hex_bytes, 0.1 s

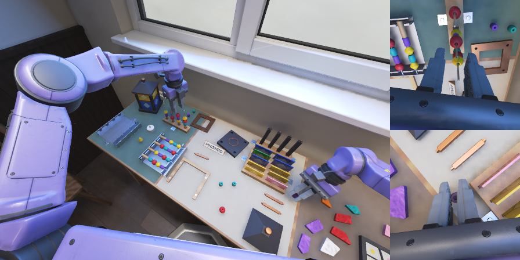R 367 580 150, -45 87 -23, -46 0 89, 13. L -80 476 504, 1 100 0, 73 -1 68, 30. Base. Head 7 52. Camera 625, 0 79 61, 100 0 0

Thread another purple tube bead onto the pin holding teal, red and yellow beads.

8B08A07577E17FD833FFF6E27BD7F37F27B77C5AEB800800800800800
